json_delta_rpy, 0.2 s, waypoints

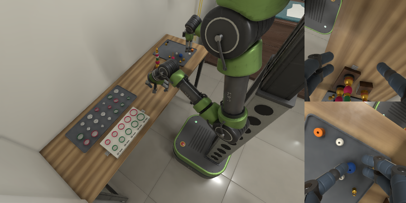R 411 -294 908, 1 1 -100, -56 83 1, 22, tips 0 -20 146, 12 19 147, -12 19 147. L 376 144 936, 10 -25 -96, 93 37 0, 71, tips 0 45 145, 12 -43 146, -12 -43 147. Base. Camera 29 603 1629, 38 -42 -82, -82 -57 -8

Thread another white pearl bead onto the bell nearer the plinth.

{"right": {"position": {"x": -3.1, "y": -39.5, "z": -33.6}, "rotation": {"roll": -0.7, "pitch": 0.0, "yaw": -10.3}, "thumb": {"thumb_x": 0.0, "thumb_y": -0.4, "thumb_z": 0.0}, "middle": {"middle_x": 0.0, "middle_y": 0.1, "middle_z": -0.1}}, "left": {"position": {"x": 0.2, "y": 0.3, "z": -0.2}, "grip": 0.57, "thumb": {"thumb_x": 0.0, "thumb_y": -0.3, "thumb_z": -0.1}, "index": {"index_x": 0.0, "index_y": 0.3, "index_z": 0.0}, "middle": {"middle_x": 0.0, "middle_y": 0.1, "middle_z": -0.1}}}
